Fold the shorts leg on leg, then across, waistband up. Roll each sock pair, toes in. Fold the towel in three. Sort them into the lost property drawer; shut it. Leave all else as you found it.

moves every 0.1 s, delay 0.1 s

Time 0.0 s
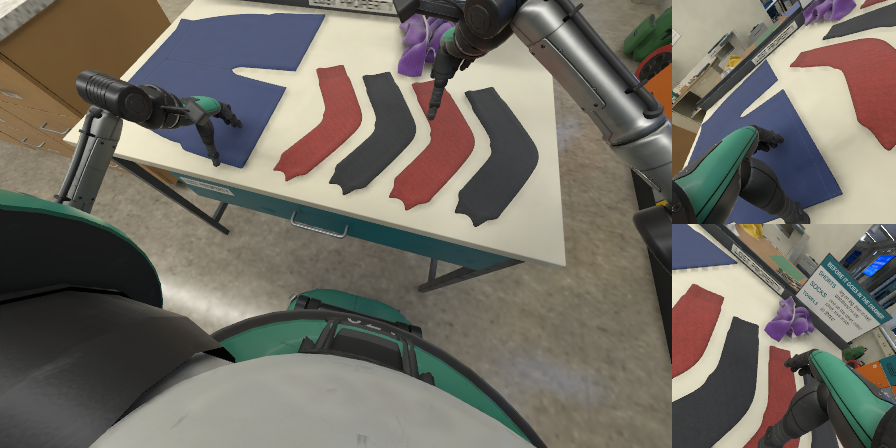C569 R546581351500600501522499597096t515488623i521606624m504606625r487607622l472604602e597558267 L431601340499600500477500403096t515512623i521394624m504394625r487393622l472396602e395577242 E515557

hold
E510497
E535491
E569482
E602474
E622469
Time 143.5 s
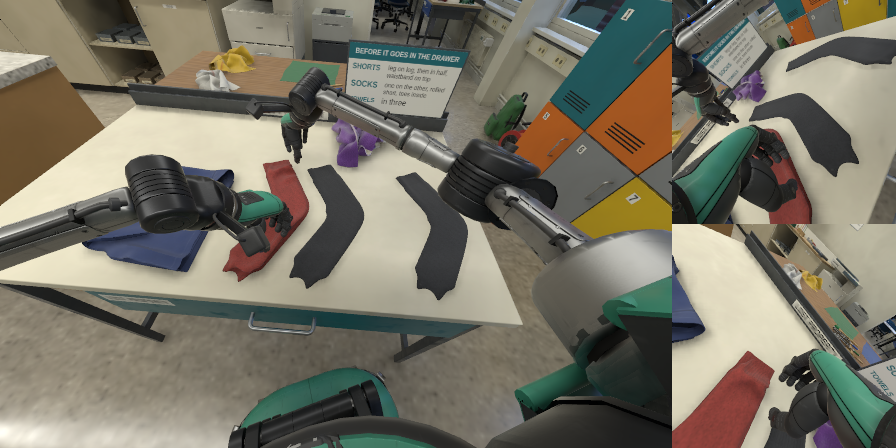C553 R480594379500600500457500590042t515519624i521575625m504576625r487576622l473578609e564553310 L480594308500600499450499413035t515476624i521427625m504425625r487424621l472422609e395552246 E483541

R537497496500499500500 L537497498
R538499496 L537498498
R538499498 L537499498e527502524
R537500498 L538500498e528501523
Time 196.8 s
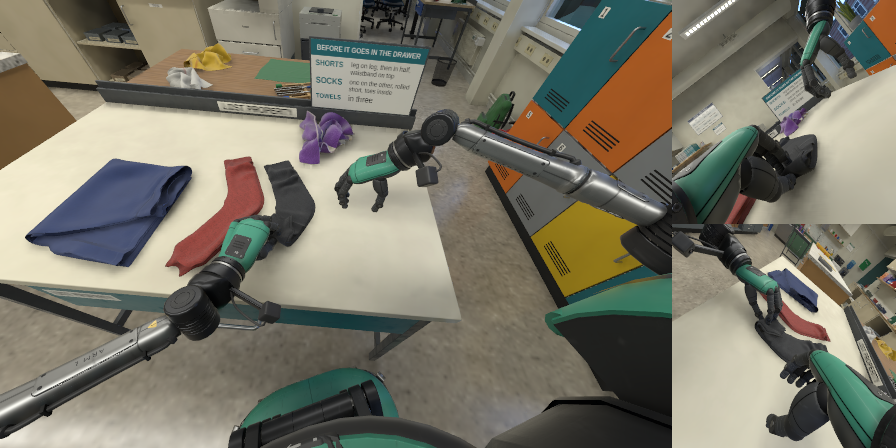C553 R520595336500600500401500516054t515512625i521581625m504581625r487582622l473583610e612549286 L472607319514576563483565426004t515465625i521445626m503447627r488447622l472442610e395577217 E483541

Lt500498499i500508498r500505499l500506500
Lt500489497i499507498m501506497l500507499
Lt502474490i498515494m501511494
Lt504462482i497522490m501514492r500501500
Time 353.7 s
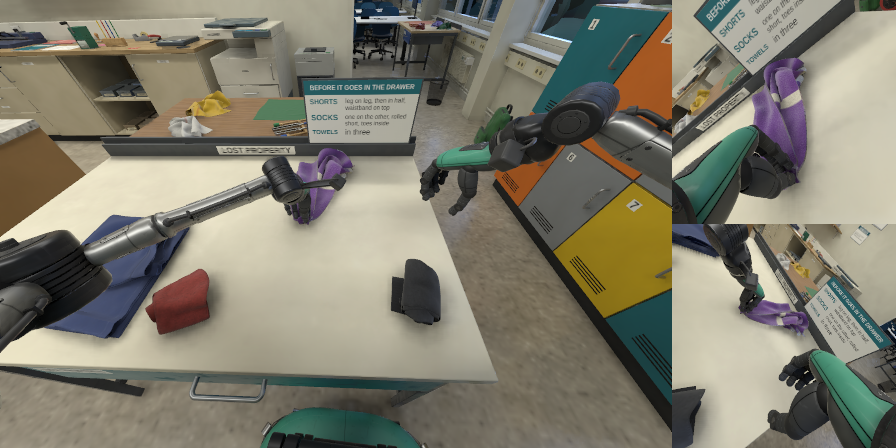C548 R552577334501600500438500579044t515517624i521576626m504576626r487577622l473579609e620549254 L477610356500600500509500400002t515464625i520446627m504447626r488453622l472451609e410563281 E506536

hold
L499504501t505459478i498525488
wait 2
L500503501
hold
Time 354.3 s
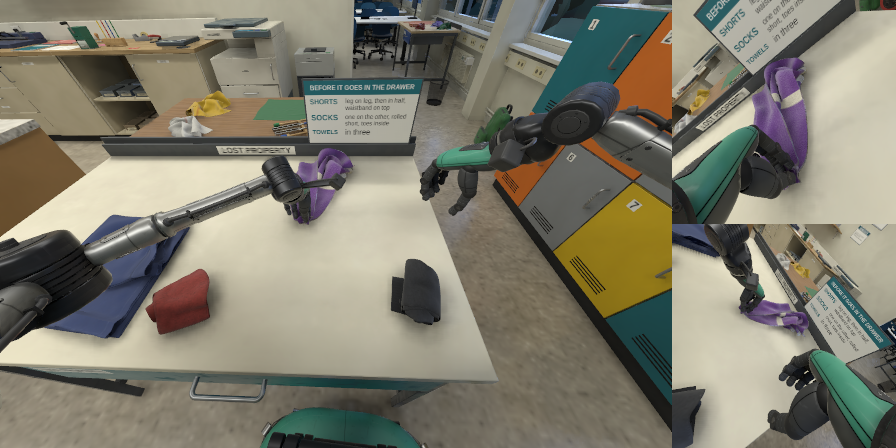C548 R552577334501600500438500579044t515517624i521576626m504576626r487577622l473579609e620549254 L477610357500600500509500400002t516464625i522446627m505447626r488453622l472451609e410563281 E506536

L500504502
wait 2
L499503501
hold
L499504501
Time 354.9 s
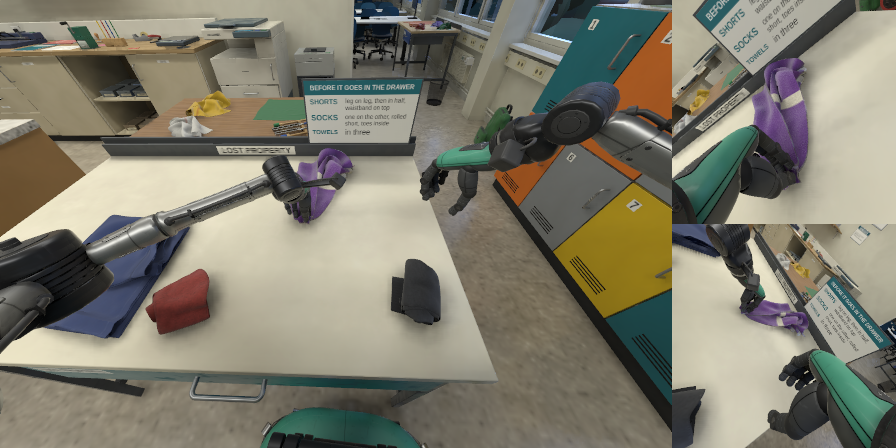C548 R552577334501600500438500579044t515517624i521576626m504576626r487577622l473579609e620549254 L477610357500600500509500400002t516464625i522446627m505447626r488452622l472451609e410563281 E506536

hold
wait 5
L500500501
L499499500
L499496500
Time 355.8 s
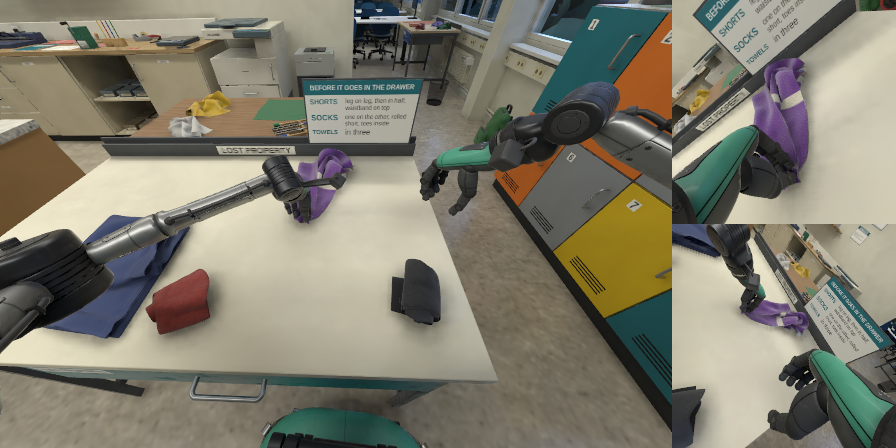C548 R552577334501600500438500579044t515517624i521576626m504576626r487577622l473579609e620549254 L477609357500600500509500400002t516464625i522446627m505447626r488452622l472451609e410563281 E506536

L499492499500499500500
L500489498
L500488497
L499488496500501500500
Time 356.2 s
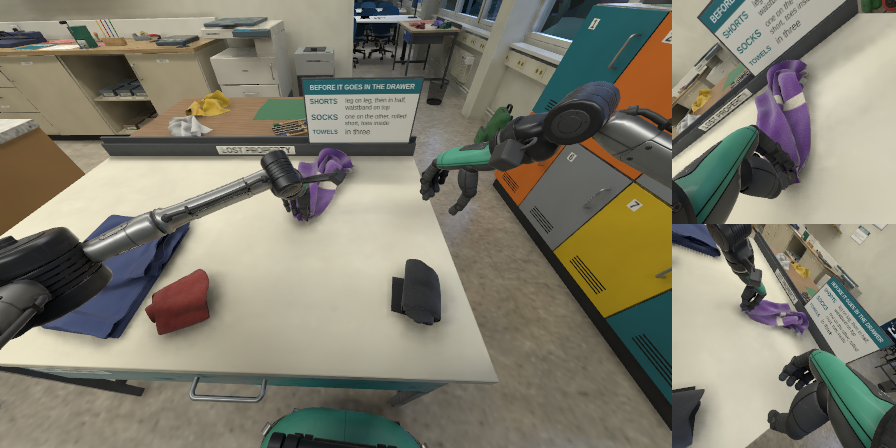C548 R552577334501600500438500579044t515517624i521576626m504576626r487577622l473579609e620549254 L477606357500600500510500400002t516464625i522446627m505447626r488452622l472451609e410562281 E506536

L499488495499502501500
L498488493499502500500
L498489492500502500500
L497490492500502500500
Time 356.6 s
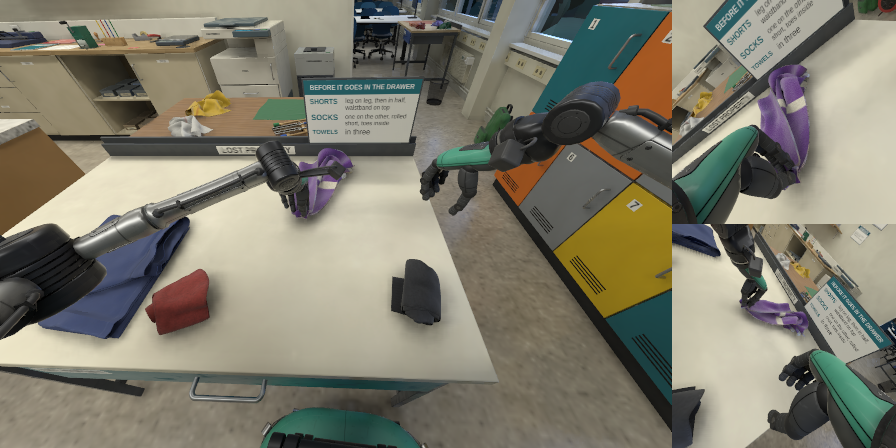C548 R552577334501600500438500579044t515517624i521576626m504576626r487577622l473579609e620549253 L476601354500600500508500400002t516464625i522446627m505447626r488452622l472451609e408560280 E506536

L497492492500502500500
L498494493
L498496495499501500500
hold
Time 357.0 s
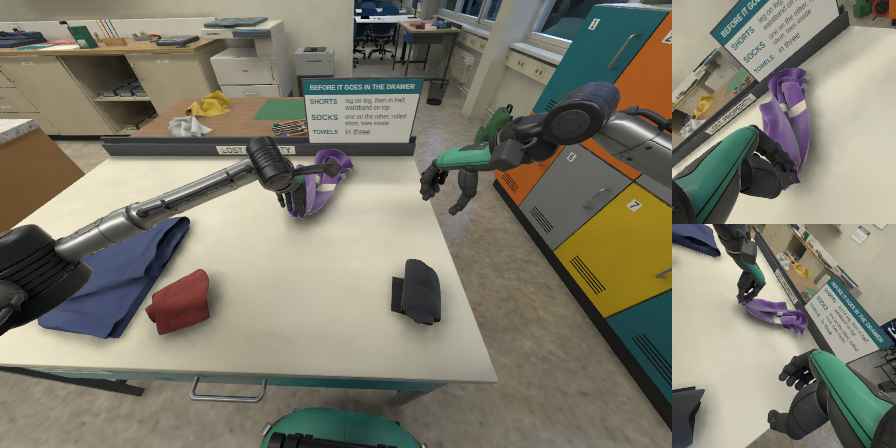C548 R552577334501600500438500579044t515517624i521576626m504576626r487577622l473579609e620549254 L475598352500600500506500400002t516464625i522446627m505447626r488452622l472451609e406559279 E506536

hold
hold
hold
L499499497501501500500
L498498495501502500500
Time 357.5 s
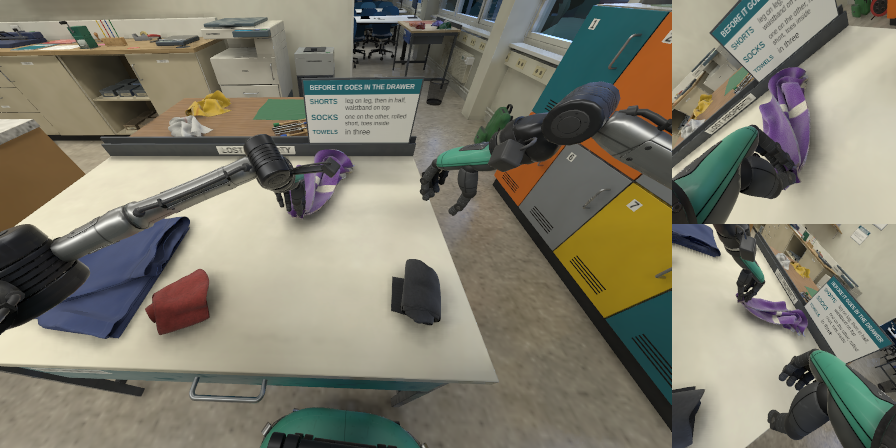C548 R552577334501600500438500579044t515517624i521576626m504576626r487577622l473579609e620549254 L475598351500600499505499400002t516464625i522446627m505447626r488452622l472451609e405559279 E506536

L497497492502503500500
L495496489502503500500
L494495487502504500500
L493494485503505499500
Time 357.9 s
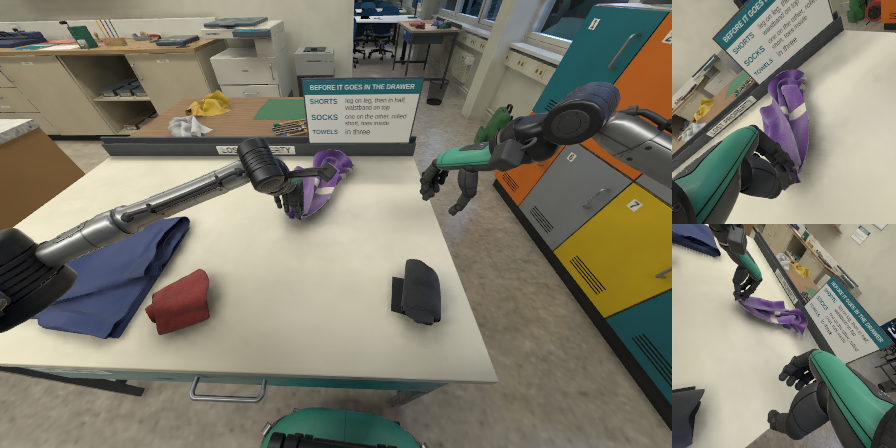C548 R552577334501600500438500579044t515517624i521576626m504576626r487577622l473579609e620549253 L474597347500600502501502400002t516463625i522446627m505447626r488452622l472451609e401558275 E506536

L493494485503505499500t504459478
L493494485503505500500
L493494485502505500500
L493494484503505500500e484490486
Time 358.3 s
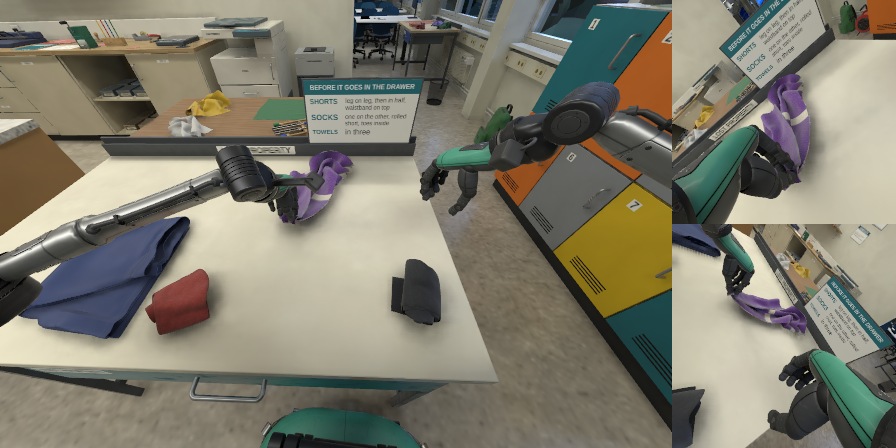C548 R552577334500600500438500579044t515517624i521576626m504576626r487577622l473579609e620549254 L471594341500600507494507400002t516463625i522446627m505447626r488452622l472451609e395557270 E506536

L492494485503505499500
L492494485502505499500
L492495485501506500500
L492494485500507500500
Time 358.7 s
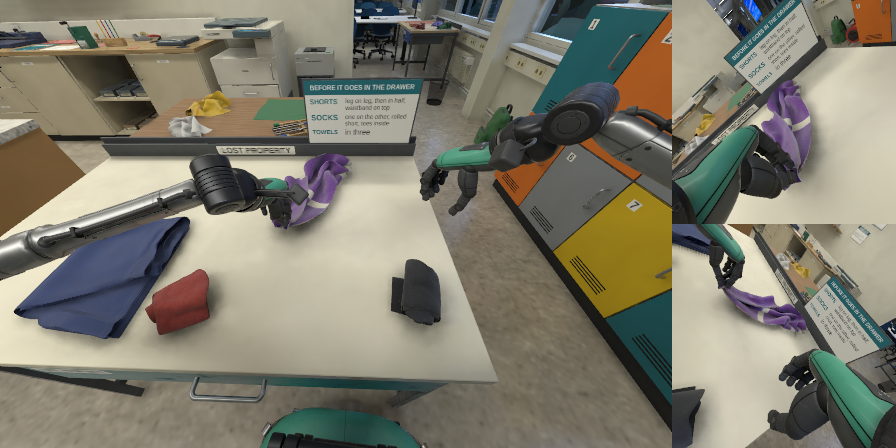C548 R552577334501600500438500579044t515517624i521576626m504576626r487577622l473579609e620549254 L468592335502599510487511401002t517463625i522445627m505447626r488453622l472451609e388553263 E506536

L492494486500507500500
L492495485500507500500
L492495485500507500500
L492494485500507500500t503459478
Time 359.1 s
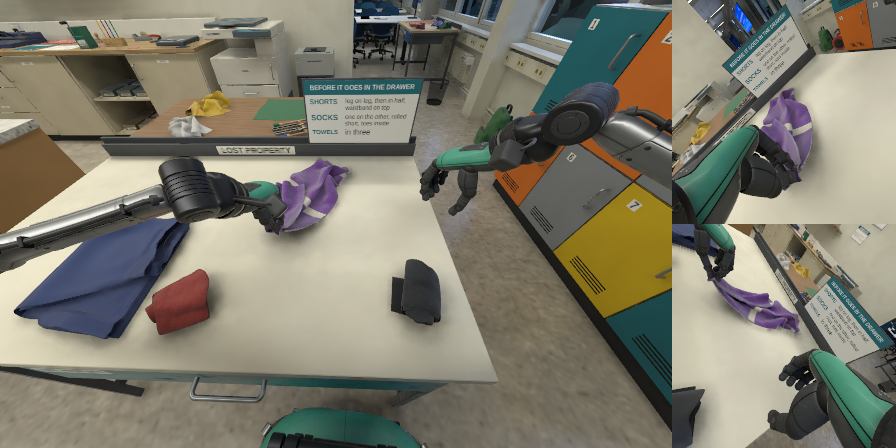C548 R552577334500600500438500579044t515517624i521576626m504576626r487577622l473579609e620549254 L465590329502599511477511403002t517463625i522445627m505447626r488453622l472451609e383549256 E506536

L492494486499506500500
L492495486499506500500
L492495486500507500500
L491495486500507499500
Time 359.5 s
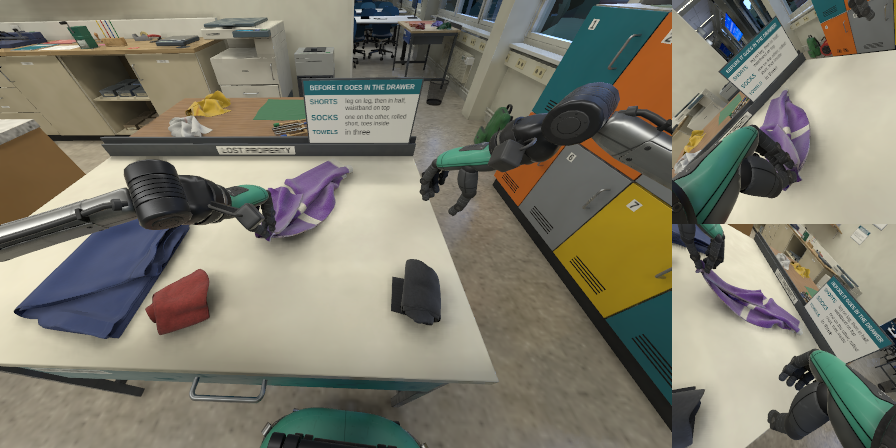C548 R552577334500600500438500579044t515517624i521576626m504576626r487577622l473579609e620549254 L462588323503599510468511406001t518463625i522445627m505447626r488453622l472451609e379543248 E506536

L491494486500507499500
L491495486500506500500
L493495487500506500500
L493496489500505500500
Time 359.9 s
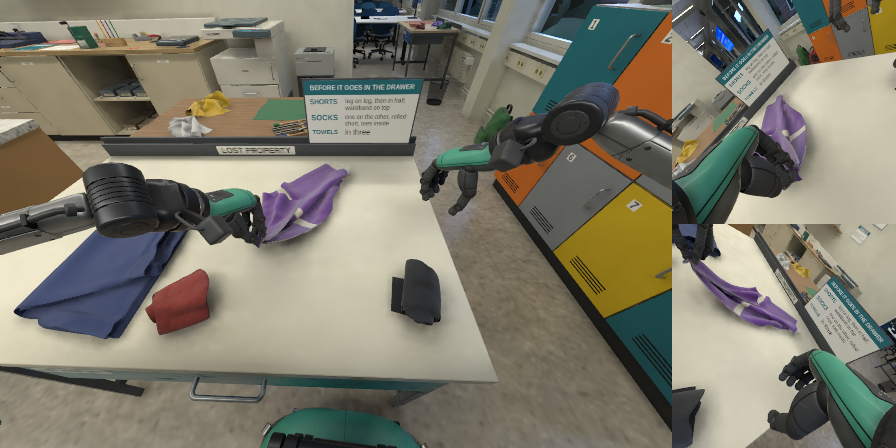C548 R552577334500600500438500579044t515517624i521576626m504576626r487577622l473579609e620549254 L458586317504599510459511409001t519462625i522445627m505448626r488453622l472451609e377538240 E506536

L495497491500504500500
L496498494499503500500
hold
L499499499
